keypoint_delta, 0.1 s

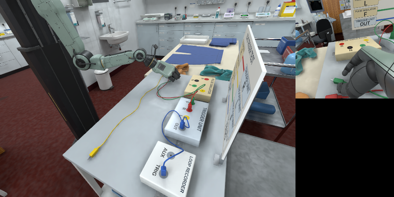R 145 406 778, 52 74 43, 63 0 -77, 12, tips 20 35 149, 21 78 150, 8 53 90, -14 49 80. Base. Camera 433, -5 59 80, 100 8 0

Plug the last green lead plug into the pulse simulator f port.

R507511506498500503504500496t500500500i500500500m500500500r500499499
